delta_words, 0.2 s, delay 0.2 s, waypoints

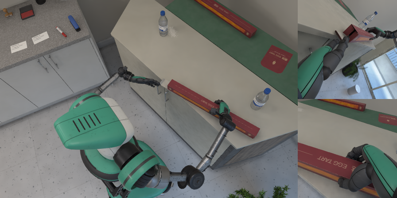R 274 1369 565, -42 84 33, 56 -5 83, 50, tips 16 16 124, 21 81 125, 5 81 125, -12 81 121, -27 79 109. L -140 1414 723, 38 16 -91, -91 -11 -40, 30, tips 60 -102 74, 26 -142 98, 4 -152 104, -18 -142 100, -41 -119 89. Base. Camera 1413, -8 90 42, 100 9 0

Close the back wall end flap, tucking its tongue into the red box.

R left 1 down 8 tipnear 1 close 15t496516498i500490499m500496500r500498500l500498500 L right 4 up 1 away 4 tipnear 2 cw 3 tipright 2 close 1t496498501i500498498m500499498r500497497l501497496 B500500500
